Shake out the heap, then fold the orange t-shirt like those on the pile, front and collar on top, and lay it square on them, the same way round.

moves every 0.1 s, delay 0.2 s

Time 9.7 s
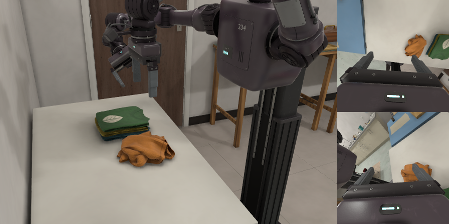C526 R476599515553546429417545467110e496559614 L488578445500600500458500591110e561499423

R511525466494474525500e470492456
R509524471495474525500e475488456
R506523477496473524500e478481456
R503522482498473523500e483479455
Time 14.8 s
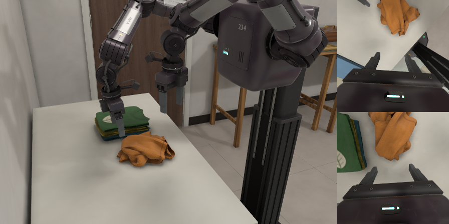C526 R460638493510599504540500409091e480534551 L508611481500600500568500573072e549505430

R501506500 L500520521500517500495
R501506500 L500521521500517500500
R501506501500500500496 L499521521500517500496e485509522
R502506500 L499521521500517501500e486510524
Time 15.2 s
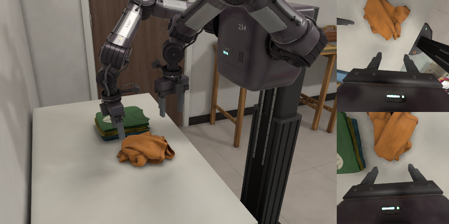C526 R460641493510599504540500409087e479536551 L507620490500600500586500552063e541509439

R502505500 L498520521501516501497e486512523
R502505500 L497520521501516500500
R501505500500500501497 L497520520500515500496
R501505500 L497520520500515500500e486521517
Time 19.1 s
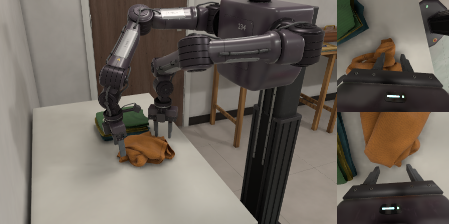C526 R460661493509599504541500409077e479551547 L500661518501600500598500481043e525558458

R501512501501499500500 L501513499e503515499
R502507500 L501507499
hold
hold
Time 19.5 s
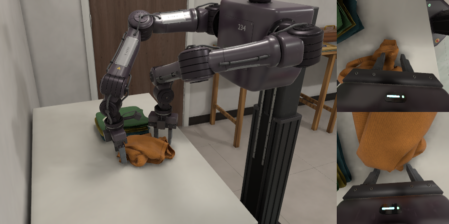C526 R460668493510599505541501409077e479555545 L500668518500600500598500481043e525564457

hold
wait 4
R501500500
R501501500
hold
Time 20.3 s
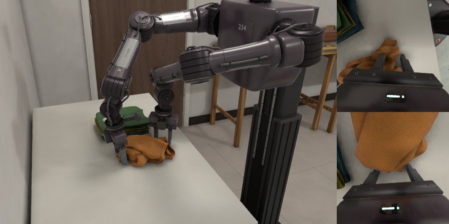C526 R460668493510599505541501409077e479555545 L500667518499600500598501481043e526565457

R501500500
R501500500
R502501500 L502500499
hold
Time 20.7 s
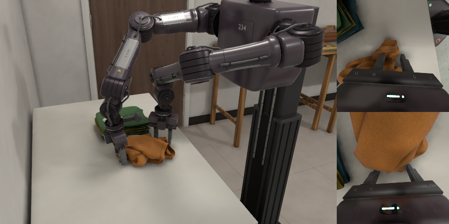C526 R460669493510599505541501409077e479555545 L500667518499600500598501481043e525565457

R501500500500500500488 L501501499500500499495
hold
hold
hold
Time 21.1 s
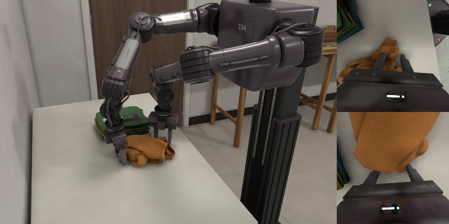C526 R460669493510599505541500409076e479555545 L500667518500600500598501481043e525564457

L501502499
L502502499
R501500500500501500489 L502501499500500500493
L502501499
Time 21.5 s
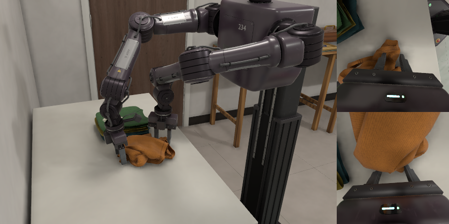C526 R460669493510599505541500409065e479555545 L500667518499600500598501481038e526565457

L503501499500500499500
R501501500
R501501500500500501490 L502502499500500499493
hold
R501501501500500500497
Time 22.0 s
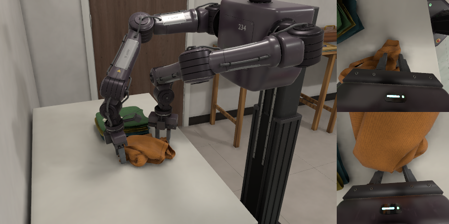C526 R460669493510599504541500409047e479556545 L500667518499600500598501481025e525565457

L502501499
R501501501500500500490 L502501499500500499494
R502501501500500500490
R502501499
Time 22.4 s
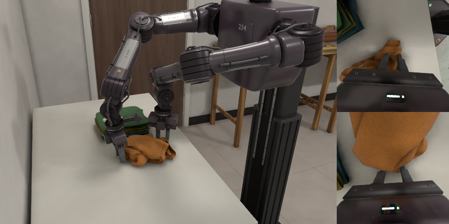C526 R460669493510599504541500409035e479555546 L500667518499600500598501481019e525565457

hold
R502501499500500500490 L503501499500500500493
hold
hold
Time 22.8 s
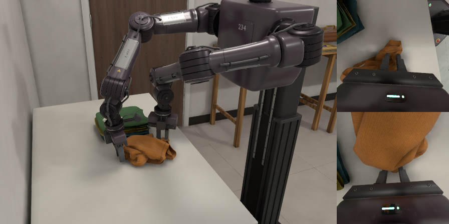C526 R460669493510599504541500409031e479556546 L500667518499600500598501481013e525565457

L502501499500500499500
R502502500
hold
R502501499500500500490 L502501499500500499496
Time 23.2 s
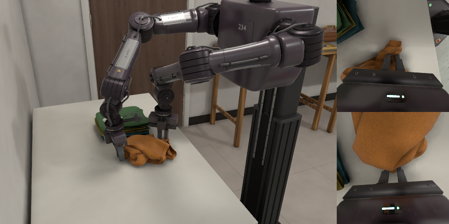C526 R460669493510599504541500409022e479556546 L500667518499600500598501481012e525565457

hold
R502502500500499500497 L502501499500500500496
L502501499500500500504
R502501500500500500503
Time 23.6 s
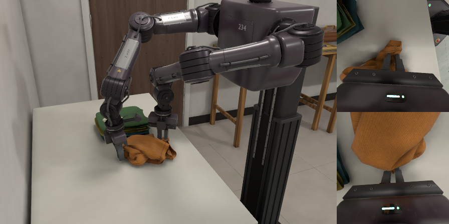C526 R460669493509599504541500409008e479556545 L500667518500600500598500481008e526565457

hold
R502501500500500500495 L502501499500500500490
hold
R502501500501500500494
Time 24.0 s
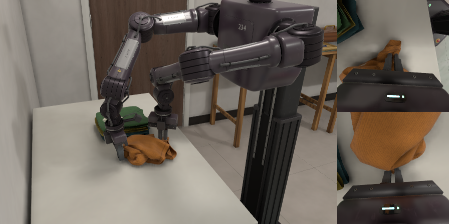C526 R460669493509599504541500409011e479555546 L500667518499600500598501480004e526565457

R502501500501500500494
R502501500500500500494
R501501501
hold
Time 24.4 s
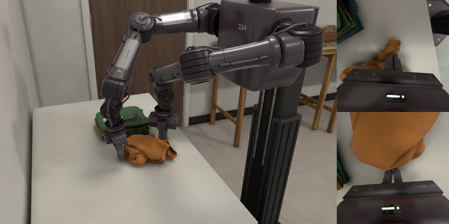C526 R461669493509599505541501409006e479556545 L500667518499600500598501481004e526565457

hold
R501502501500500500490
hold
R501501501
hold
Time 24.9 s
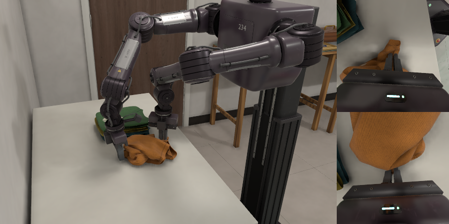C526 R461669493509599504541500409005e479556545 L500667518499600500598501481004e526565457

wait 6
R503492498500504501500 L503491495501499500500
R504482494499508501500 L504481491502498500500
R505475490497509501500 L504474489503497500500
R507472490497510501500 L506471488503497501500
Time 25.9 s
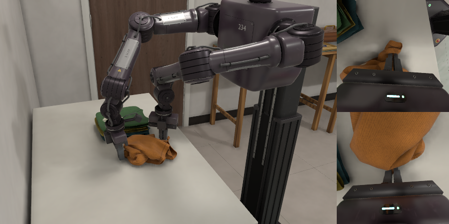C526 R461667492509600504537500407005e479554547 L501665517499600501598501482004e526563453

R507470491497511501500 L506468487503497501500
R507469490496512501500 L505467486504497501500
R507467491496512501500 L505466484504497501500
R506465492495513500500 L505464483504496502500
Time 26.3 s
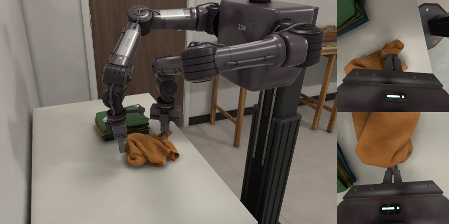C526 R463655488507600497522496403005e478548553 L502652512498600506599503486004e527556441

R506464494495513499500 L506463482505496503500e513482466
R506463497495513498500 L506463480505496503500
R505462499495514498500 L505462478506495503500
R505461500494515497500 L505462476506495503500e525476465
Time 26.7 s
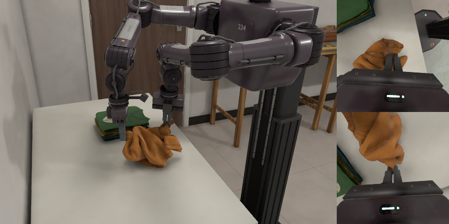C526 R465639485506599489502488401005e477542562 L504636504493599513599508492004e534548426

R505460501493515496500e503489524 L505461474506495504500e530471465
R506460503492515496500 L504460473506494505500e535479464
R506459502492515496500 L504461472506494506500e539487464
R507459503492514495500 L503461470506494507500
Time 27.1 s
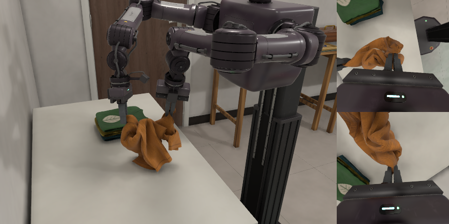C526 R467622485507597477479479404005e478537574 L506619493486597521599514501004e547538410

R507458503491514495500 L503461470507494507500
R507459503490514495500 L503461470507495506500
R508459503490513495500 L502461470507495506500
R508459503491512495500 L502460471508495507500
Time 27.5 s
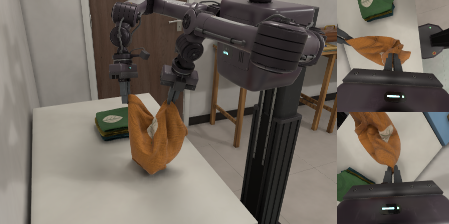C526 R470603487507593463457469415005e482536587 L507601479474592529597523512004e568536396

R509460503491511495500e509497521 L503461473508496507500
R510460502490510495500e510497520 L503462474508497506500
R511460501490508495500e510497519 L503462474508498506500
R513462501490507495500 L503463475508498506500
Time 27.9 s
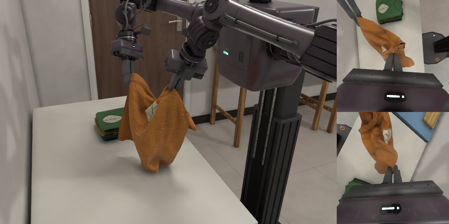C526 R473585488505586449440462430005e486535597 L508584467463585538593531522004e589537389

R514463500490507494500 L503464477508498506500
R515464499489507494500 L502465478508498506500
R516465499490506494500 L502467479508498506500
R517467499490505493500 L503469481508499506500
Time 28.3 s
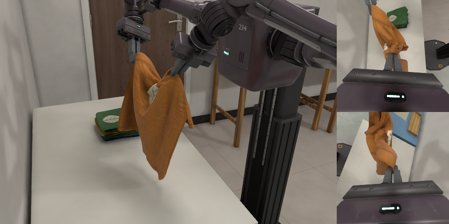C526 R479569488506576436429458443005e490535605 L509568456454576547589536528004e604540388

R517469498490504493500 L502470482508499506500
R516471498491503494500 L502472483507499506500
R515474499492503495500 L502476485506499505500
R513477499492503496500 L502479487506499504500
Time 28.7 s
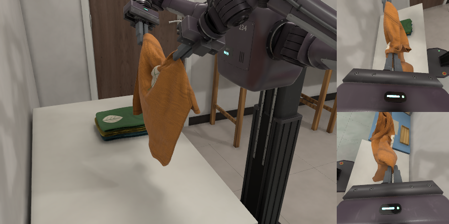C526 R486554487507565425421457455005e493536609 L510554447447565554585540535003e613543389

R508487500 L501487493504500503500
L501496499501500501500
R500499501
hold
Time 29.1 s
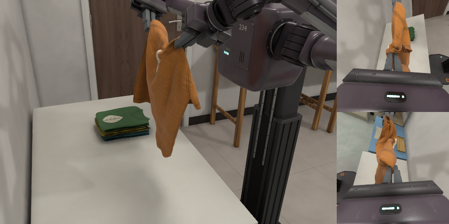C526 R490547487508559419418458461005e495537611 L510547442444558558583542538003e616544390

L501499501
hold
hold
R501500502
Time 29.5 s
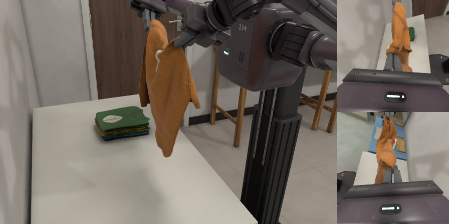C526 R490547487508559419418458461005e495537611 L510547442444559558583542538003e616544390

hold
hold
hold
hold
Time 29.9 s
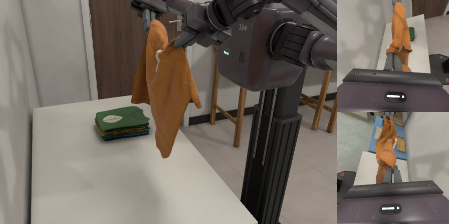C526 R490547487508559419418458461005e495537612 L510547442444559558583542538003e616543390

hold
hold
hold
hold
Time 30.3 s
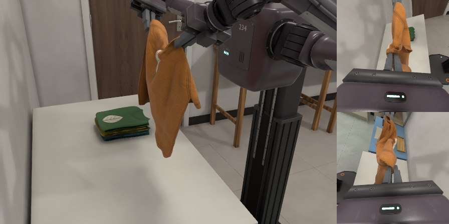C526 R490547487508559419418458461005e495537612 L510547442444559558583542538003e616544390

hold
hold
hold
hold
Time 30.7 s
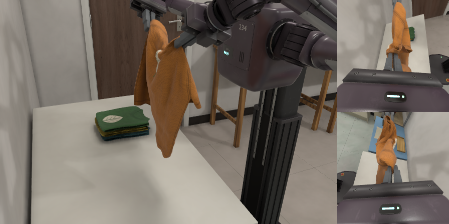C526 R490547487508559419418458461005e495537612 L510547442444559558583542538003e616544390

hold
hold
hold
hold
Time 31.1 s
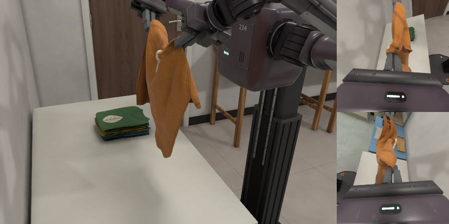C526 R490547487508559419418458461005e495537612 L510547442444559558583542538003e616544390

hold
hold
hold
hold
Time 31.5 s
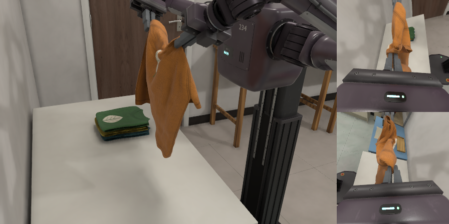C526 R490547487508559419418458461005e495537612 L510547442444559558583542538003e616544390

hold
hold
hold
hold
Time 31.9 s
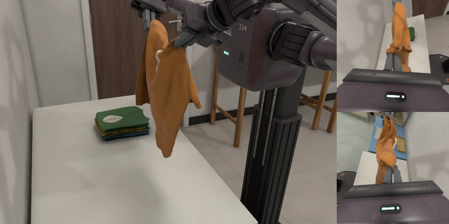C526 R490547487508559419418458461005e495537612 L510547442444559558583542538003e616544390

hold
hold
R501502505499501499500 L503497499
R501506509 L506494498
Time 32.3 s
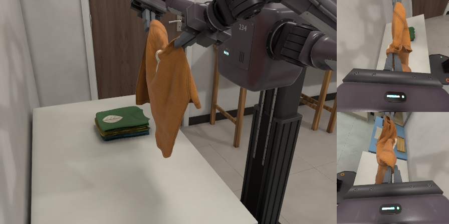C526 R490547487508559419418458461005e495537612 L510547442444559558583542538003e616544390

R501508511 L508492497500500501500
R501508512 L509492497
R501508511 L508493496
R500508509 L506494497
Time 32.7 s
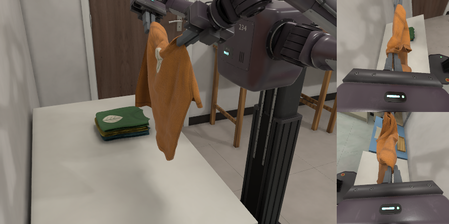C526 R490550490508558419417458462005e498540616 L513545440443558558582542538003e618544390

R500505505 L504496498
hold
R501499501 L501499501
hold
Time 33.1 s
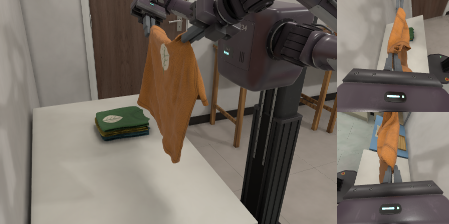C526 R489553493508558419417458462005e500542618 L515543439443558558582542538003e619544390

hold
hold
hold
L500500502
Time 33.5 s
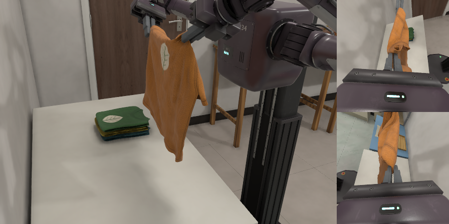C526 R489553493508558419417458462005e500542618 L515543439443558558582542538003e618544390

hold
hold
hold
R498494500 L499493500
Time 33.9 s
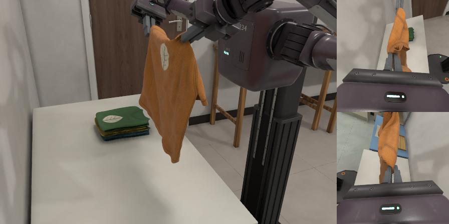C526 R489553493508558419417458462005e500542618 L514543440443558558582542538003e618544390

R482467492e487482484 L483467492
R467442485e477470467 L467442485e446464498
R473456488 L473456489
R492488497 L492487498
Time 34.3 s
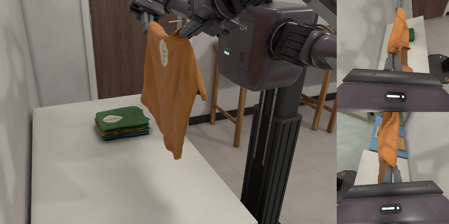C526 R484542491508558419418458462005e495534611 L509533437443558558582542538003e606536389

R519525510 L519525509500499501500
R541555520499501501500 L541555518
R549569522 L549569522
R535550515 L535550516
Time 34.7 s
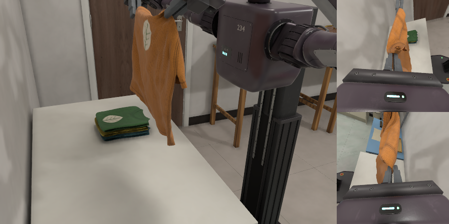C526 R483544491508558419417458462005e499540616 L508534437443559558582542538003e614542390

R512520506 L512520507
R483483494 L484483493
R462448484e471476471 L463449483e445473487
R455430479e468465460 L455430479e431460491
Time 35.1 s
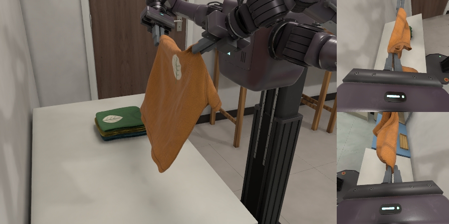C526 R495560496507558419417458463005e503544621 L520550442443558558582543539003e623546392

R468442485 L467442486e446465499
R490471495 L489471497e476483502
R513508507 L514508507e511508499
R534545516 L534545515e544530499
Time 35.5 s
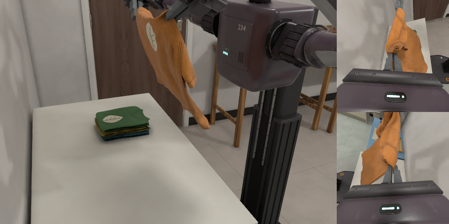C526 R478536488508558419417459462005e494532608 L503526434444559558583541538003e602533390

R544567521 L544567519
R539561518 L539562518
R520532509 L521533510
R496497499 L496497499
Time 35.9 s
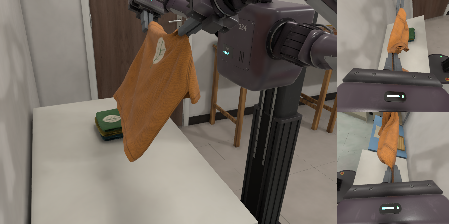C526 R493556495507558419417458463005e505544623 L518546441442558558582543539003e626547392

R469459487 L470459486
R459441482 L460441482
R485477493 L485477495
R517521508 L516521509
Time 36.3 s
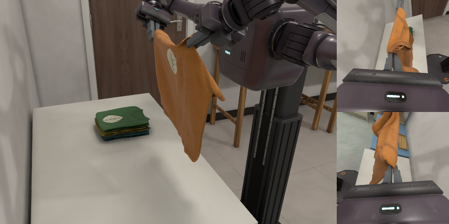C526 R487549492508558419417458462005e497539614 L512539438443558558582542538003e611540389

R526522512 L525523511
R515506507
L502501500
R494503498
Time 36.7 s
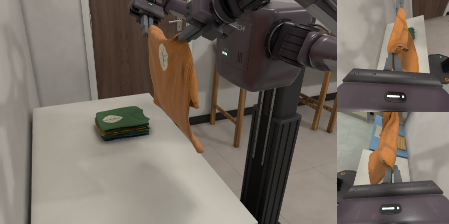C526 R491552494507558419418457463005e500542619 L515542440443558558582543538003e619544390

L495502499
hold
hold
hold
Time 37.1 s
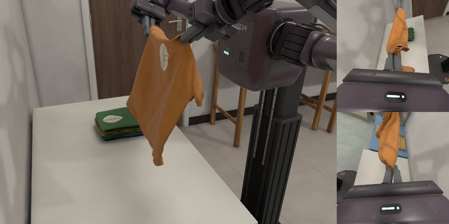C526 R488553493508558419417458462005e500542618 L513543439443558558582542538003e618544390

L503498501
R501499501 L502499500
R502499501 L502499500
R502499502
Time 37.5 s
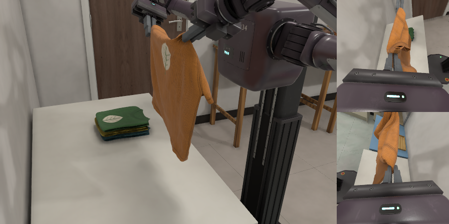C526 R490552494507558419418458462005e500542618 L515542440443558558582542538003e618544390

hold
hold
hold
L501499501
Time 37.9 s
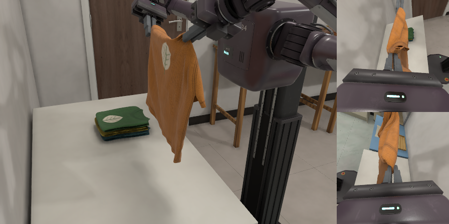C526 R490552494508558419417458462005e500542619 L515542440443558558582542538003e619544390

hold
hold
hold
hold
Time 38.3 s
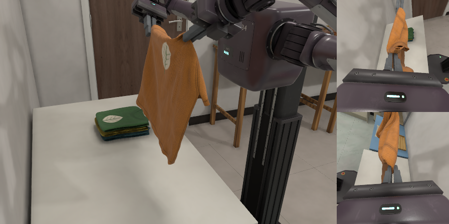C526 R490552494508558419417458462005e500542619 L515542440443558558582542538003e619544390

hold
hold
hold
hold
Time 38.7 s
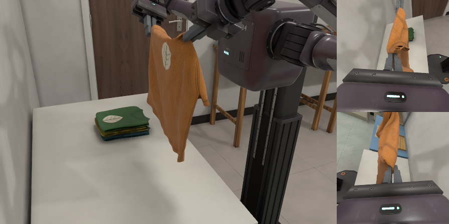C526 R490552494508558419417458462005e500542619 L515542440443558558582542538003e619544390

hold
hold
hold
hold
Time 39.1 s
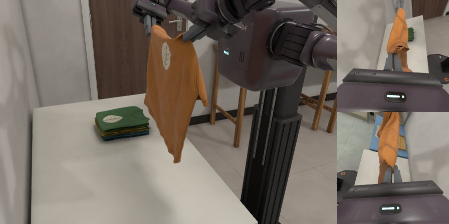C526 R490552494508558419417458462005e500542619 L515542440443558558582542538003e619544390

hold
hold
hold
hold
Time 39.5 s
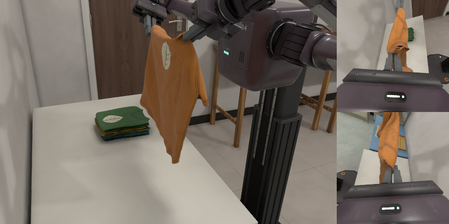C526 R490552494508558419417458462005e500542619 L515542440443558558582542538003e619544390

hold
hold
hold
hold
